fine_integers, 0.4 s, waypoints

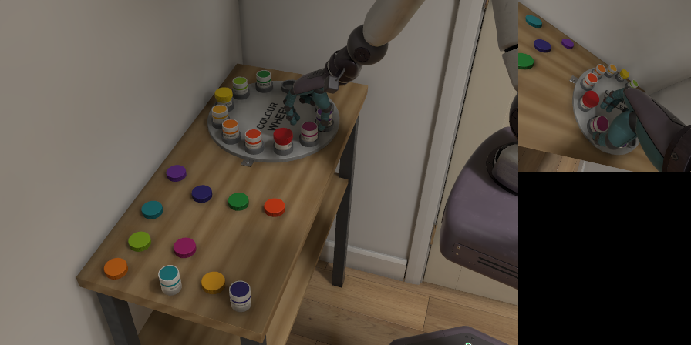R 525 -112 77, 0 0 -100, 100 8 0, 48, tips 15 15 124, 24 78 125, 6 79 125, -10 41 66, -22 40 59. Base. Camera 11 785 848, 44 -60 -66, -83 -56 -4
52546,-11195,7678,-21256,-23124,26,4828,1476,1523,12444,2372,7823,12528,582,7880,12529,-976,4061,6628,-2173,3953,5892,0,0,0

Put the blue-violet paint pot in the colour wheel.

48483,3785,8821,-20165,-24068,6,4827,1493,1450,12441,2362,7874,12524,576,7929,12519,-975,4060,6638,-2119,3951,5847,-4,-8,0
